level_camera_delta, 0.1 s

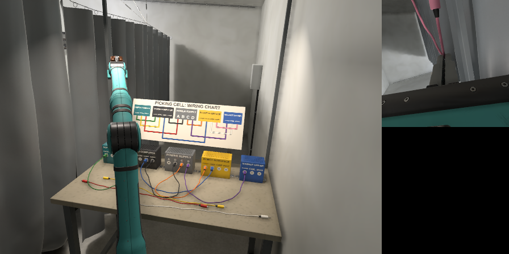R -449 196 1543, -27 32 91, -96 0 -28, 2. Base. Camera 721, 1 31 95, 100 -3 0

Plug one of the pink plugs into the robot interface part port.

R500474493510494503498 B500500500
